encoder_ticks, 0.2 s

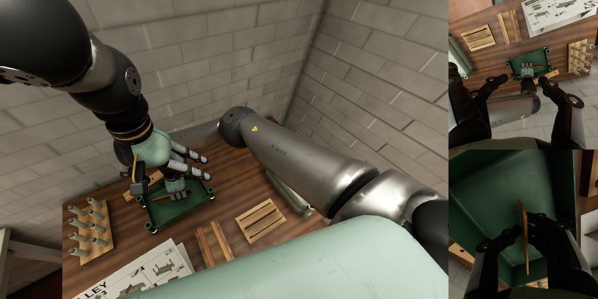R joints 78 -11 -120 58 -61 9 -15, 491 77 89, -9 0 -100, -100 3 9, 3, tips 0 -11 143, 23 9 145, 0 9 146, -23 9 145. L joints 133 24 -99 131 -70 35 103, 350 61 486, 0 0 -100, 12 99 0, 52, tips 0 36 145, 23 -103 129, 0 -34 146, -23 -101 131. Torso joints 810. Base. Camera 127 -20 830, 59 -17 -79, -28 -96 0
2932,1919,679,2703,1350,2147,1877,3,0,-11,143,23,9,145,0,9,146,-23,9,145,3557,2326,922,3539,1253,2442,3216,52,0,36,145,23,-103,129,0,-34,146,-23,-101,131,810,0,0,2048

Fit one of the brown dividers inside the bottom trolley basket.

2935,1921,681,2706,1348,2148,1878,5,0,-13,144,23,11,146,0,11,146,-23,11,146,3557,2326,922,3538,1253,2442,3216,52,0,36,145,23,-103,129,0,-34,146,-23,-103,129,810,0,0,2048
